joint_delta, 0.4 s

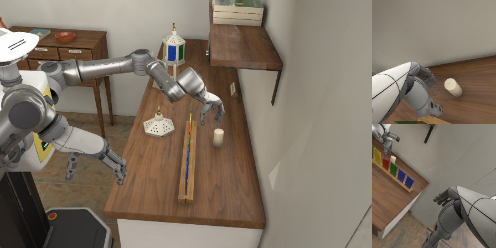R joints 10 101 36 113 -79 94 -148, 405 -391 1178, 0 0 -100, 100 0 0, 104, tips 9 -10 133, 25 112 135, 7 113 135, -11 113 131. L joints 89 38 -71 90 58 -98 97, 757 93 1004, -1 0 -100, -86 -51 1, 57, tips 13 -15 134, 25 -89 135, 6 -88 135, -11 -43 71. Torso joints 617. Base. Camera 583 -923 1703, 6 82 -58, 100 -4 4

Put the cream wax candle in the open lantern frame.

R500502500501501499501500 L527409484351489486529495t500496500i500504500m501503500r500500501 B500500500
